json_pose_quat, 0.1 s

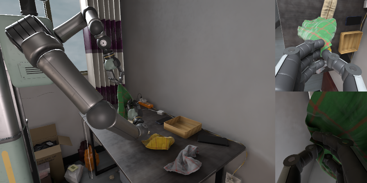R 526 -2 949, 17 91 38, -98 18 0, 0, tips 0 -5 145, 23 -6 143, 0 9 149, -23 -5 144. L 443 -28 1107, 30 3 -95, 95 10 31, 0, tips 0 10 146, 23 -3 146, 0 -7 149, -23 2 146. Base. Camera 146 -873 1255, 43 87 -23, 89 -45 -4
{"right": {"position": [0.526, -0.002, 0.949], "rotation": [0.639, -0.356, 0.429, 0.530], "gripper": 0.000, "thumb": [0.000, -0.005, 0.145], "index": [0.023, -0.006, 0.143], "middle": [0.000, 0.009, 0.149], "ring": [-0.023, -0.005, 0.144]}, "left": {"position": [0.443, -0.028, 1.107], "rotation": [0.104, 0.660, 0.736, 0.116], "gripper": 0.000, "thumb": [0.000, 0.010, 0.146], "index": [0.023, -0.003, 0.146], "middle": [0.000, -0.007, 0.149], "ring": [-0.023, 0.002, 0.146]}, "base": [0.000, 0.000, 0.000]}

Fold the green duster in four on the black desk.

{"right": {"position": [0.525, -0.005, 0.950], "rotation": [0.634, -0.361, 0.436, 0.526], "thumb": [0.000, 0.006, 0.139], "index": [0.023, -0.005, 0.143], "middle": [0.000, -0.004, 0.144], "ring": [-0.023, -0.007, 0.144]}, "left": {"position": [0.443, -0.026, 1.106], "rotation": [0.104, 0.661, 0.734, 0.113], "thumb": [0.000, 0.001, 0.142], "index": [0.023, -0.001, 0.145], "middle": [0.000, 0.003, 0.145], "ring": [-0.023, 0.004, 0.145]}}
